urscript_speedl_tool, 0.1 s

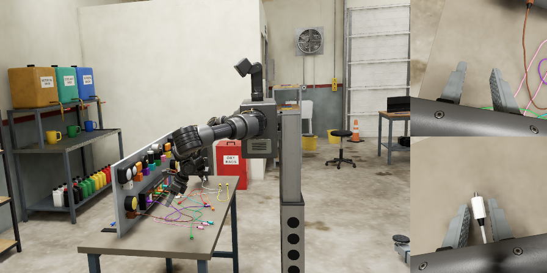R -42 766 2548, 18 80 57, 95 0 -30, 27. L -206 600 1637, -49 87 8, 15 0 99, 33. Base. Camera 1584, -1 17 98, 100 5 0

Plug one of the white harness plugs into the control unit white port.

speedl(in_tool([0.000, 0.000, 0.000, 0.00, 0.00, 0.00]), a=5) # right
rq_move(237) # right
speedl(in_tool([0.000, 0.000, 0.000, 0.00, 0.00, 0.00]), a=5) # left
rq_move(178) # left
set_base([0.000, 0.000, 0.00])
